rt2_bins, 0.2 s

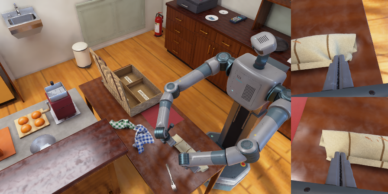R 608 -113 50, -51 0 -86, 0 100 0, 2. L 609 109 50, -51 -1 -86, 0 100 -1, 2. Base. Camera 1257 481 1403, -39 -58 -71, -82 58 -1

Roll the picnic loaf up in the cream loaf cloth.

0 126 128 119 127 135 128 255 126 128 119 128 135 128 255 128 128 128
